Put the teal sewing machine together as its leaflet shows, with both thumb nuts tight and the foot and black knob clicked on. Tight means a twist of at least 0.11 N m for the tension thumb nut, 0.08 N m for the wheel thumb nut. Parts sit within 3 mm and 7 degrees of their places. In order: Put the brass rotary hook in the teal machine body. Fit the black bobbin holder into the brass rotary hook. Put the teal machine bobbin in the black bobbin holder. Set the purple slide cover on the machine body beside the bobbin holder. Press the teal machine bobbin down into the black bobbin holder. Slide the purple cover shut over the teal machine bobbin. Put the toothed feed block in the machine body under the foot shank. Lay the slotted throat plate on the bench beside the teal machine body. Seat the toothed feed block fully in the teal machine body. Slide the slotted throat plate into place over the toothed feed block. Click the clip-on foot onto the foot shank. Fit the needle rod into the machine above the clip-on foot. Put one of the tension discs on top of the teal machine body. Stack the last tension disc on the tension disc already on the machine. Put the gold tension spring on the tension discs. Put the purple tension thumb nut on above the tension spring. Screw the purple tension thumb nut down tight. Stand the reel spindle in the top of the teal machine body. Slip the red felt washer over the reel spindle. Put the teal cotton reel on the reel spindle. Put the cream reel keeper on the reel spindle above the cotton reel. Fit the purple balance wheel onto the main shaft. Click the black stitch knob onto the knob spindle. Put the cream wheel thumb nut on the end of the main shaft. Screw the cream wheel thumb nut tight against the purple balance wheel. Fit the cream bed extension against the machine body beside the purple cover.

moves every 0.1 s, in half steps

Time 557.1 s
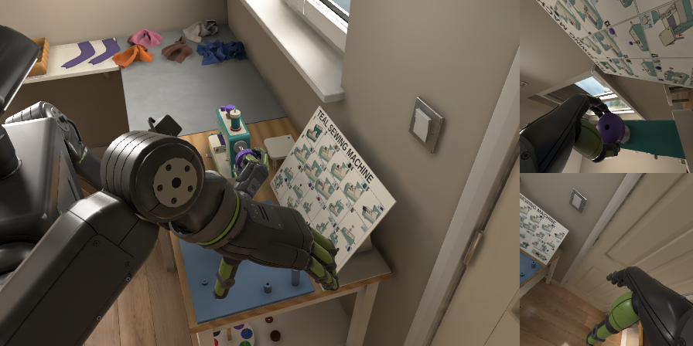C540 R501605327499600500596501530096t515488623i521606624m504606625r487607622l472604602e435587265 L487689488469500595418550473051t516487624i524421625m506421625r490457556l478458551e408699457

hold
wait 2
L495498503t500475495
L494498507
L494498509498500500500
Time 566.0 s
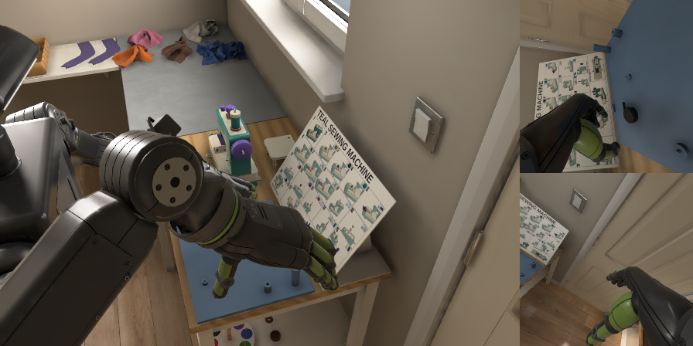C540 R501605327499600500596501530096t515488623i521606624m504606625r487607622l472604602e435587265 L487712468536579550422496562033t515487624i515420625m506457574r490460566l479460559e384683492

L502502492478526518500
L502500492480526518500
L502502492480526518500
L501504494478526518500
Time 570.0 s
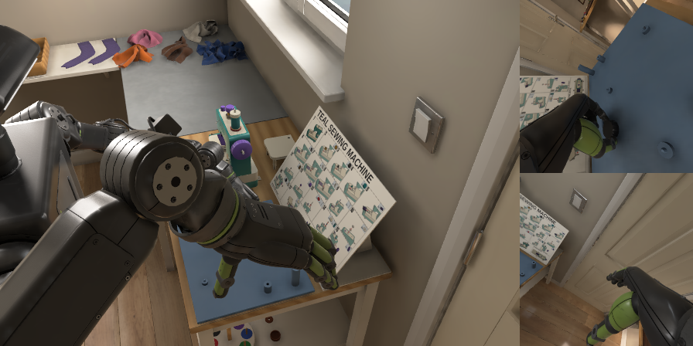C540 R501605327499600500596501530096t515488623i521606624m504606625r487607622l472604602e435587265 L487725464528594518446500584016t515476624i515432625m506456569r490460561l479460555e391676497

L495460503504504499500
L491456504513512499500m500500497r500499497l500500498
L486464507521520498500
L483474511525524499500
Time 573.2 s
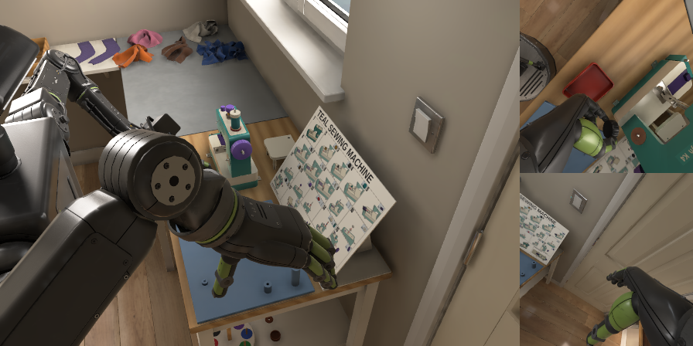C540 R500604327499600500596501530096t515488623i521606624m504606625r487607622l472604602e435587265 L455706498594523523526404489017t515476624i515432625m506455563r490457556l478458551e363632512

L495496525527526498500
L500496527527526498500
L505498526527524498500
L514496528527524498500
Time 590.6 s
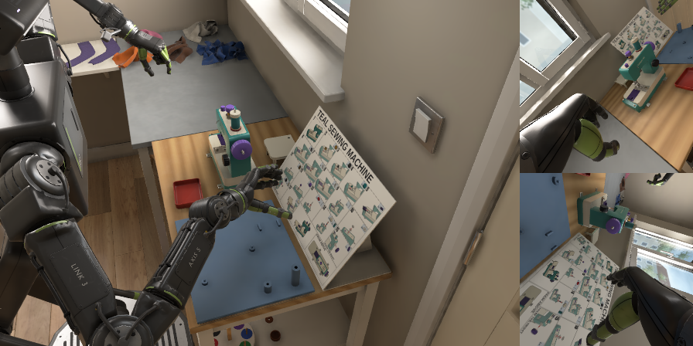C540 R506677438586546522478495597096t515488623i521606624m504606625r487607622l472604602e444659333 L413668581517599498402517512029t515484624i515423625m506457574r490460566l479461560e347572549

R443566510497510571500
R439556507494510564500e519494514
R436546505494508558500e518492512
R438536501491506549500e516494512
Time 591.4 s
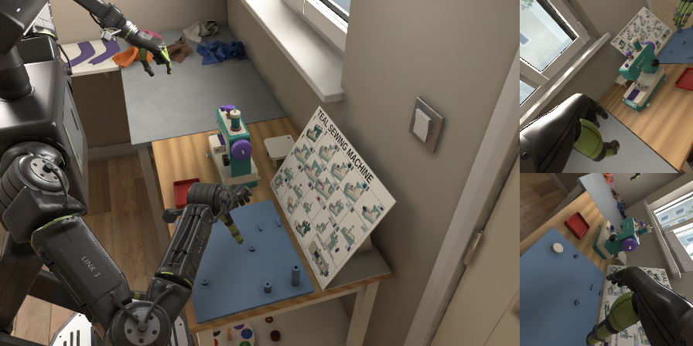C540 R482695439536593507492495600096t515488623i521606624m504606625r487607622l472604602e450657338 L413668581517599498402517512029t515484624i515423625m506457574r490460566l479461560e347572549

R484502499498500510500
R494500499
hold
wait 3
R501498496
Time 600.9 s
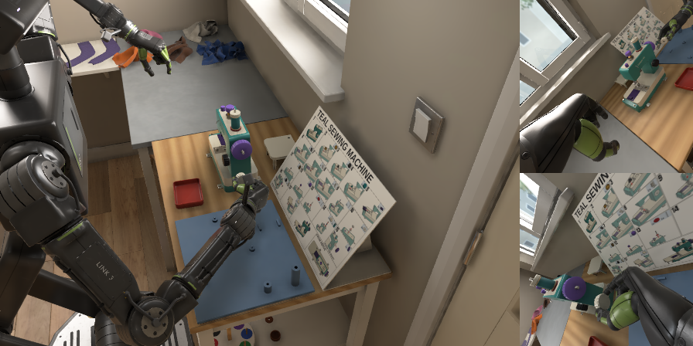C540 R484696478453516587586532540015t516526624i515566625m506545562r489543556l478542551e442686362 L413668581517599497402517512029t515484624i515423625m506457574r490460566l479461560e347572549

R511470527511522527500
R507472534509522526500
R504476540509522524500
R499482541507516516500
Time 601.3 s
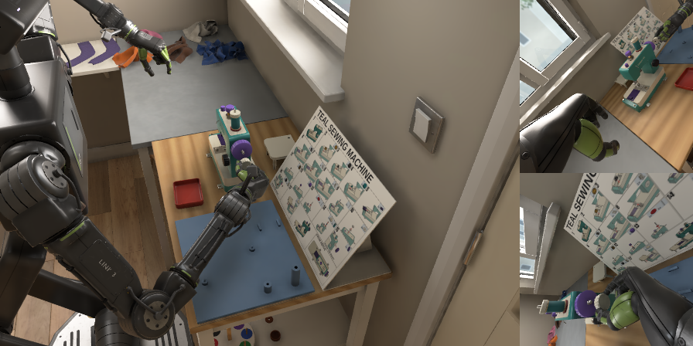C540 R486689487468501595583547528015t516526624i515566625m506545562r489543556l478542551e441690369 L413668581517599498402517512029t515484624i515423625m506457574r490460566l479461560e347572549

R498488538504508509500
R497494524501504504500
hold
hold
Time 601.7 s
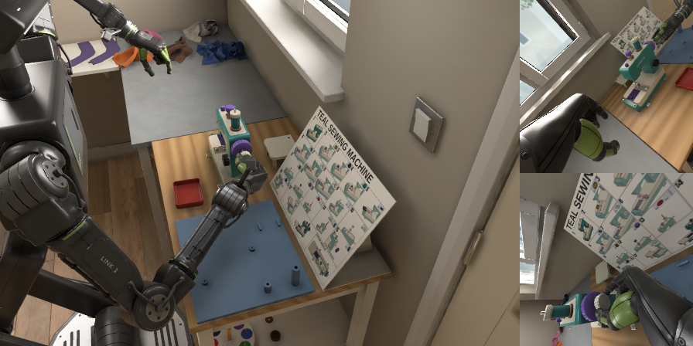C540 R486688492470499595583549527015t516526624i515566625m506545562r489543556l478542551e440692375 L413668581517599498402517512029t515484624i515423625m506457574r490460566l479461560e347572549

hold
hold
hold
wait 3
R498498502
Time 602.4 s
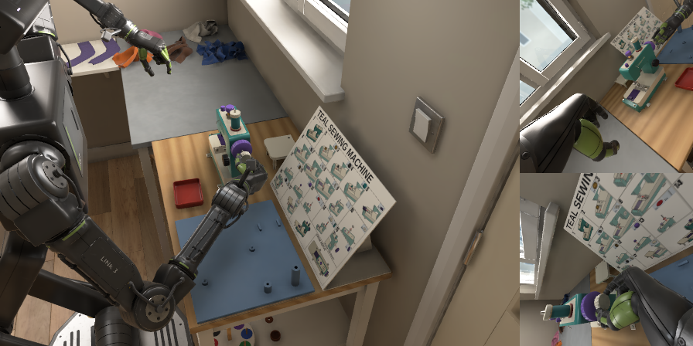C540 R486688491470499595583549527015t516526624i515566625m506545562r489543556l478542551e440692375 L413668581517599498402517512029t515484624i515423625m506457574r490460566l479461560e347572549

R497498505
R497498505498498500500
R497498505
R497498503
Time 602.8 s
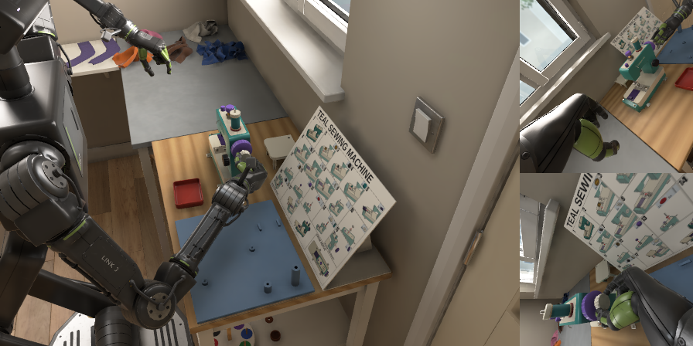C540 R486688493469500595583550527015t516526624i515566625m506545562r489543556l478542551e440692376 L413668581517599498402517512029t515484624i515423625m506457574r490460566l479461560e347572549

R498498502
R498498502
R498498502
R498498502
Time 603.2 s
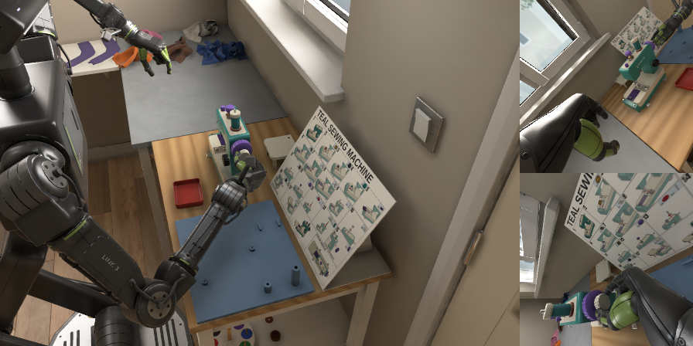C540 R485688494469500595583550527015t516526624i515566625m506545562r489543556l478542551e440692377 L413668581517599498402517512029t515484624i515423625m506457574r490460566l479461560e347572549

hold
R498498502
hold
R498498502
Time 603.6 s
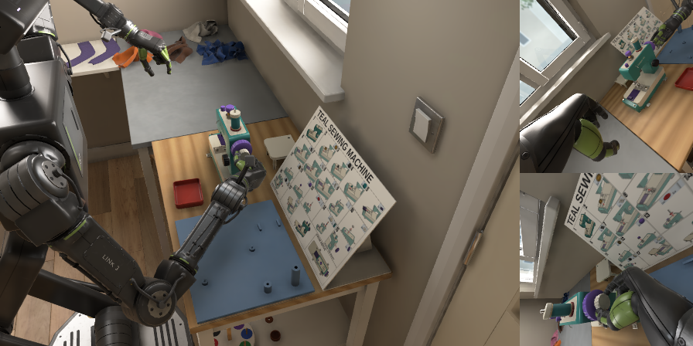C540 R485689495469500595583550527015t516526624i515566625m506545562r489543556l478542551e440693378 L413668581517599498402517512029t515484624i515423625m506457574r490460566l479461560e347572549

R498496502
R497498503
R497498503
hold
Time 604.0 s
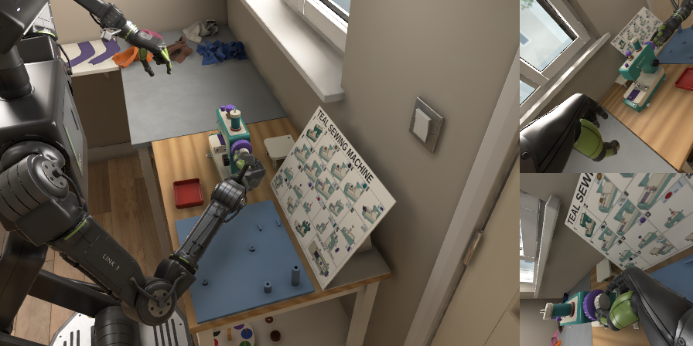C540 R485688495469500595583550527015t516526624i515566625m506545562r489543556l478542551e440693379 L413668581517599498402517512029t515484624i515423625m506457574r490460566l479461560e347572549

hold
hold
R498498500498500508500
R498496500496500518500
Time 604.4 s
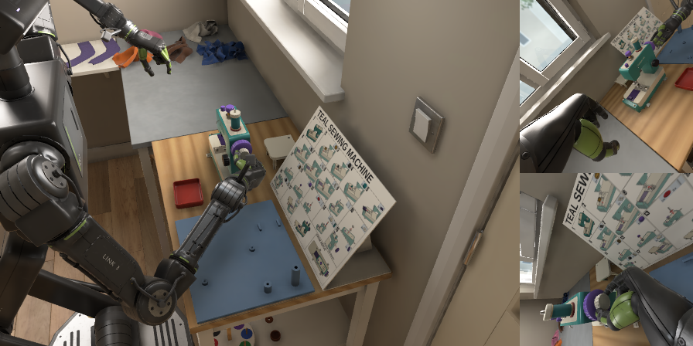C540 R485688495469500595581553526015t516526624i515566625m506545562r489543556l478542551e440693379 L413668581517599497402517512029t515484624i515423625m506457574r490460566l479461560e347572549

R498498500490500537500
R498498500484500554500
R500498500479500571500e540476525
R500498500474500582500
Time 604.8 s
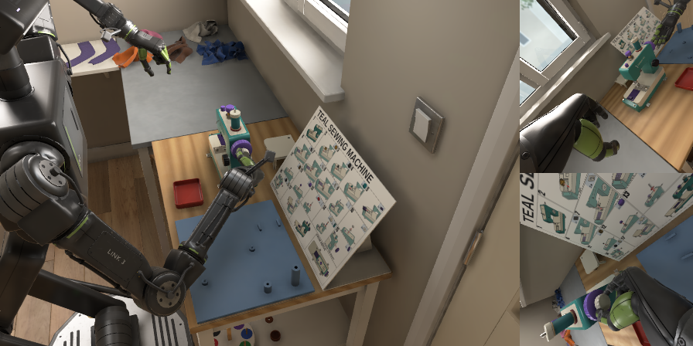C540 R485688495470498595556580519015t515525624i515566625m506545562r489543556l478542551e445690382 L413668581517599498402517512029t515484624i515423625m506457574r490460566l479461560e347572549

R498498500471500586500
R498498500471498588500
R500498500473498588500
R500498500473500588500
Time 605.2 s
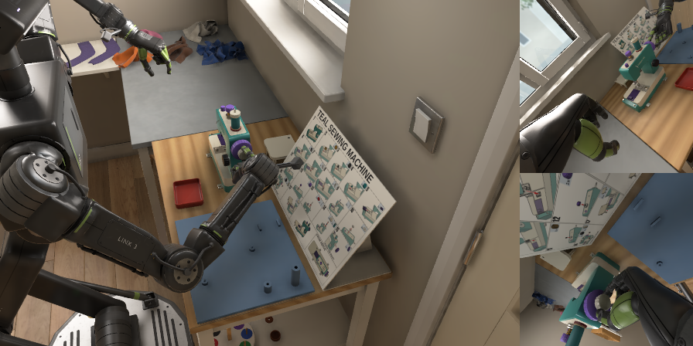C540 R485689495470498595495600500015t514525624i515566625m506545562r489543556l478542551e453683392 L413668581517599498402517512029t515484624i515423625m506457574r490460566l479461560e347572549

R500498498471500586500
R498496498471498586500
R498496500475498577500e527456547
R500498500480500563500e528456531
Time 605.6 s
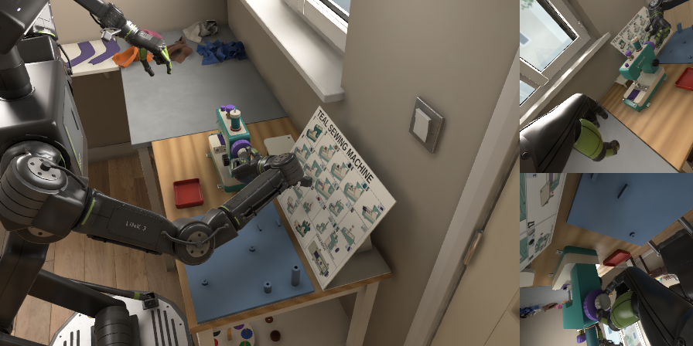C540 R485689496470499595439577481015t514526624i515566625m506545562r489543556l478542551e459675402 L413668581517599498402517512029t515484624i515423625m506457574r490460566l479461560e347572549

R500496498488500536500
hold
R500498500500500502500t505515496
hold
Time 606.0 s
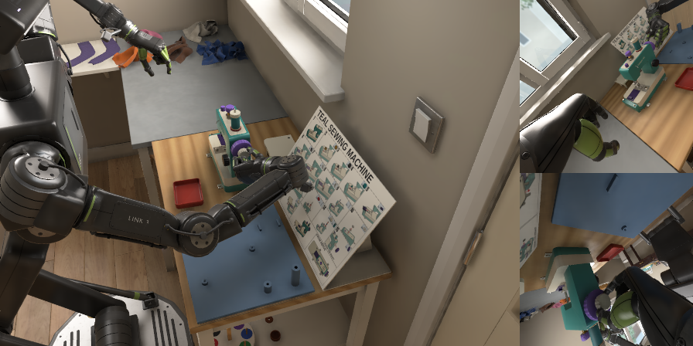C540 R485689496470500595427565477015t514526624i515566625m506545562r489543556l478542551e461671405 L413668581517599498402517512029t515484624i515423625m506457574r490460566l479461560e347572549

hold
Rt502511498i501489498
Rt500504499i500496499
Rt499499500i500501500
Rt500496500i501503500
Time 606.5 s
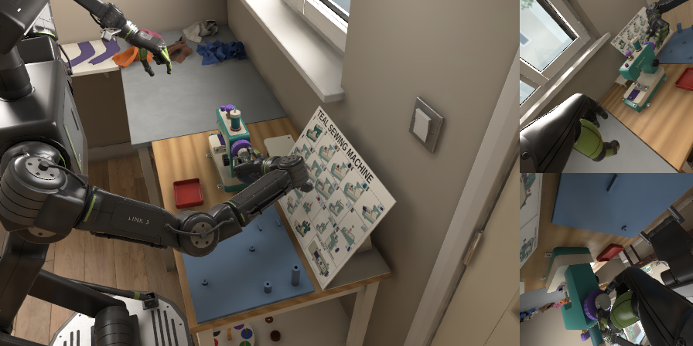C540 R485689496470500595427565477016t514525624i515568626m506545562r489543556l478542551e462671405 L413668581517599498402517512029t515484624i515423625m506457574r490460566l479461560e347572549

Rt500495500i501504500
R498498498
Ri500503500m500499502r500499502l500499501
Rm500499506r500498504l501498503
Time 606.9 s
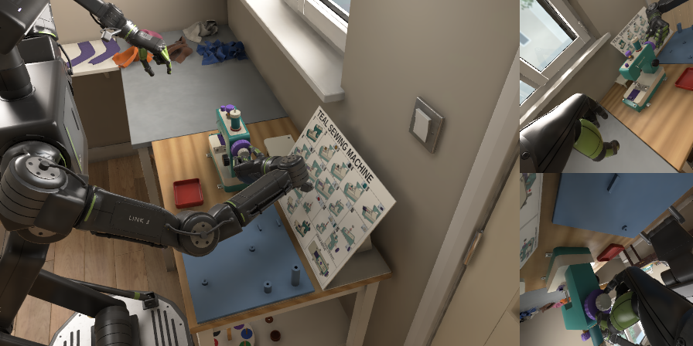C540 R485689496470500595427565477022t514521624i515572626m506544563r490543557l478541551e462671405 L413668581517599497402517512029t515484624i515423625m506457574r490460566l479461560e347572549

R499498496502500498500t501499500m500500507r501497505l501498506
R499498496504500489500m500500506r500499506l501499504
R499498496507500477500m500500506
R499498496513500458500r500500504l500500502
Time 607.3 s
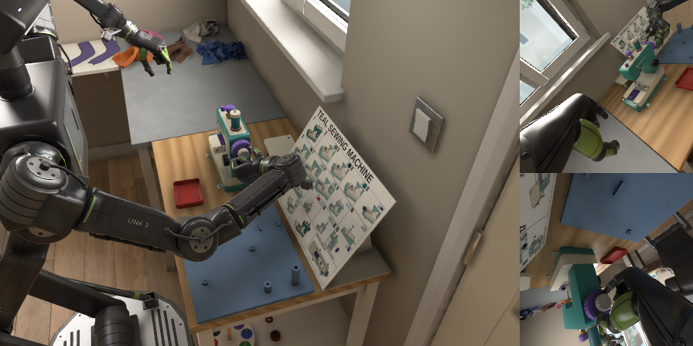C540 R485689495470500595436574480023t515520624i515573626m506544572r490541563l478540556e461673403 L413668581517599498402517512029t515484624i515423625m506457574r490460566l479461560e346572549

R498498498519500439500m500500503r500500502
R498498498525500422500r500500502
R498496498530500410500m500500501r500500502l500500502e479530436
R499496496530500406500
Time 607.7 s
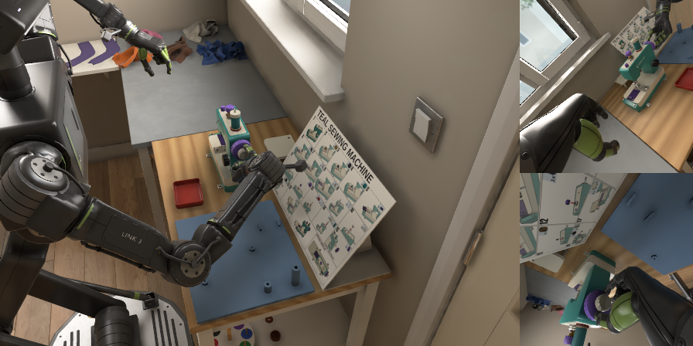C540 R485689495469499595491600498023t515520624i515573626m506544574r490541566l478540558e458679391 L413668581517599497402517512029t515484624i515423625m506457574r490460566l479461560e346572549

R498498498531500404500
R498498498533500405500l501499501
R498496498533500405500
R500498498531502404500
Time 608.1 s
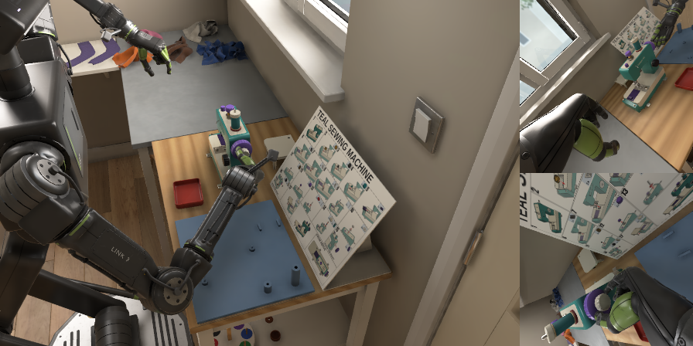C540 R485688495468499595559578521023t515520624i515573626m506544574r490540566l479539560e449686380 L413668581517599497402517512029t515484624i515423625m506457574r490460566l479461560e347572549

R498498498531502404500e458528468
R498498498532502407500
R498498498532500411500
R502500498528502416500
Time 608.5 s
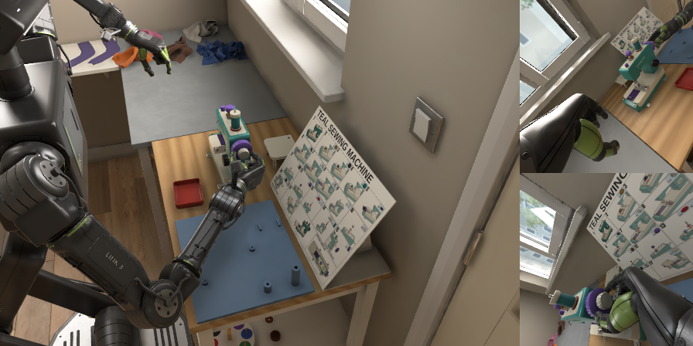C540 R484688496468499595594516532023t515520624i515573626m506544574r490540566l479539560e444689374 L413668581517599497402517512029t515484624i515423625m506457574r490460566l479461560e347572549

R507502495527504420500e553452491
R505500495527502420500
R501498496529500412500
R498496498529500412500
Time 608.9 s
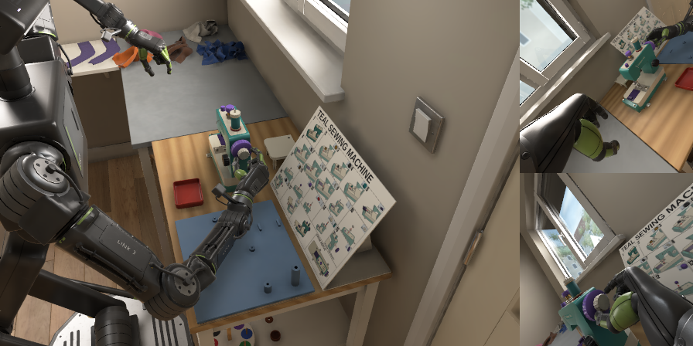C540 R485689495469500595583451527023t515520624i515573626m506544574r490540566l479539560e453681376 L413668581517599498402517512029t515484624i515423625m506457574r490460566l479461560e347572549

R497496497527500422500
R497496497520500443500
R497498497510498473500
hold
